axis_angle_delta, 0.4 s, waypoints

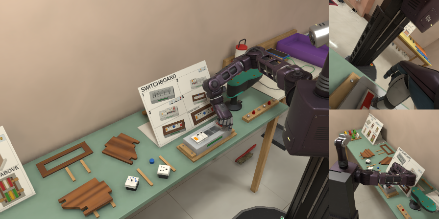R 311 -243 868, 1 0 -100, -66 75 -1, 33, tips 14 9 105, 12 73 105, 5 37 62, -8 34 55, -17 33 50. Base. Camera 454 773 1713, 11 -79 -60, -99 -12 -2

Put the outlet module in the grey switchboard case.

position: 5.3 5.1 1.1; rotation: 0.00 0.01 -1.00 27.8; gripper: 3.7; thumb: -0.1 -0.4 0.0; index: 0.0 0.1 0.1; middle: 0.0 0.0 0.0; ring: 0.0 0.0 -0.1; little: 0.0 0.0 0.0
